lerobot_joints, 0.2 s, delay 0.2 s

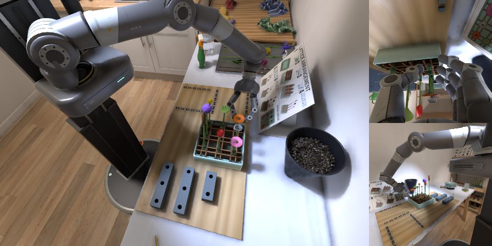R joints -63 86 -16 49 -41 87 29, 511 413 115, 21 -61 -77, 97 23 8, 31, tips 0 -29 176, 30 26 178, 0 26 178, -30 26 178. Torso joints 928. Base. Camera 682 -148 835, -42 42 -80, 79 60 -10
{"j1.pos": -62.8, "j2.pos": 85.6, "j3.pos": -15.6, "j4.pos": 48.9, "j5.pos": -40.5, "j6.pos": 86.5, "j7.pos": 29.1, "grip.pos": 21, "thumb_x.pos": 0.0, "thumb_y.pos": -28.7, "thumb_z.pos": 175.6, "index_x.pos": 30.3, "index_y.pos": 26.0, "index_z.pos": 178.0, "middle_x.pos": 0.0, "middle_y.pos": 25.9, "middle_z.pos": 177.7, "ring_x.pos": -30.3, "ring_y.pos": 25.8, "ring_z.pos": 177.8, "t1.pos": 927.5, "forward.pos": 0.0, "left.pos": 0.0, "turn_left.pos": 0.0}

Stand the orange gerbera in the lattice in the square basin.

{"j1.pos": -62.8, "j2.pos": 95.3, "j3.pos": -18.0, "j4.pos": 25.1, "j5.pos": -44.5, "j6.pos": 105.3, "j7.pos": 18.4, "grip.pos": 21, "thumb_x.pos": 0.0, "thumb_y.pos": -28.8, "thumb_z.pos": 175.5, "index_x.pos": 30.3, "index_y.pos": 25.9, "index_z.pos": 178.0, "middle_x.pos": 0.0, "middle_y.pos": 25.8, "middle_z.pos": 177.8, "ring_x.pos": -30.3, "ring_y.pos": 25.3, "ring_z.pos": 177.8, "t1.pos": 927.5, "forward.pos": 0.1, "left.pos": 0.0, "turn_left.pos": 0.0}
